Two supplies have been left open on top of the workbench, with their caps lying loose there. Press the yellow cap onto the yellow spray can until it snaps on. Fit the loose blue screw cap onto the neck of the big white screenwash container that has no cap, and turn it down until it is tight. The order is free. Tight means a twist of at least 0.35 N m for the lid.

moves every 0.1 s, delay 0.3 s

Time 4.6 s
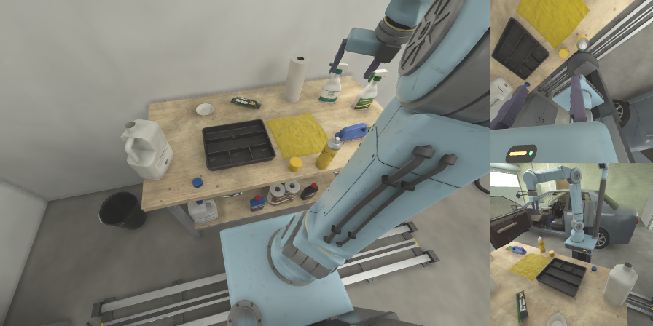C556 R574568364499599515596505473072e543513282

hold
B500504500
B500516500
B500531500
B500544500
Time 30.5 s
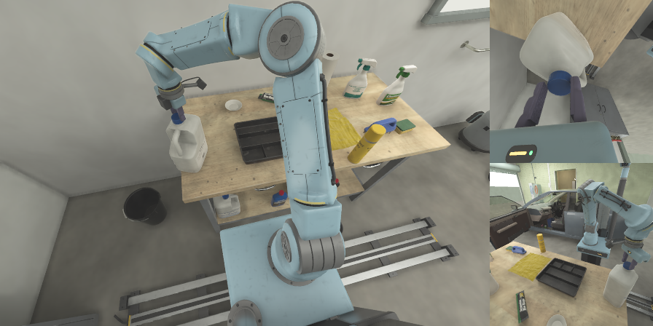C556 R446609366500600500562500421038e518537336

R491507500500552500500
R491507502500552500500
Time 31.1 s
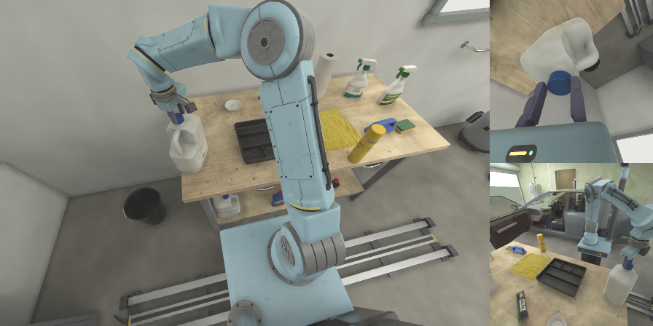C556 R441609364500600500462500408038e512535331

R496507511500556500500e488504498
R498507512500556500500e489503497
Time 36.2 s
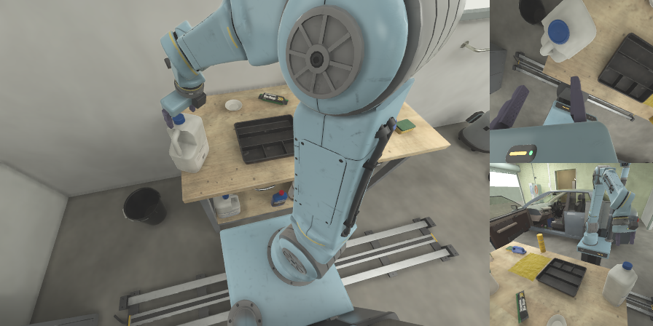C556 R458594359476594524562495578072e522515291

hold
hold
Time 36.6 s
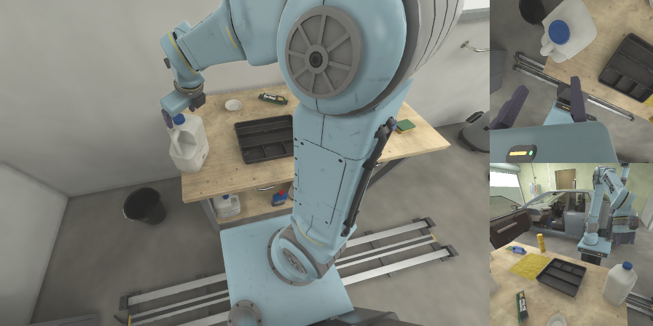C556 R458594359476594524562495578072e522515291

hold
hold
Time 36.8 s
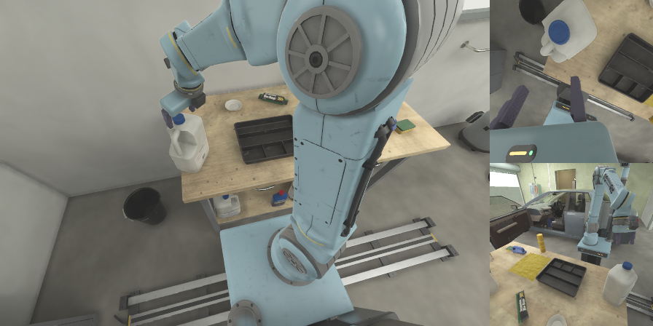C556 R458594359476594524562495578072e522515291

hold
hold
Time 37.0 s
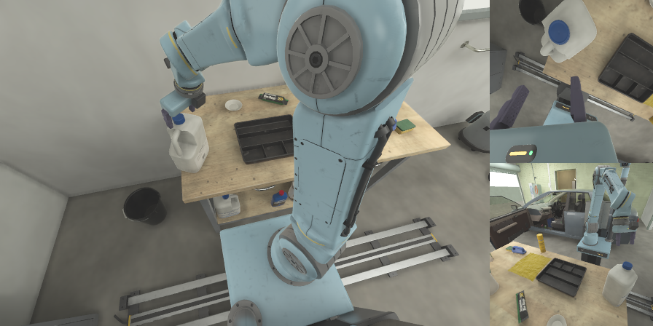C556 R458594359476594524562495578072e522515291

done
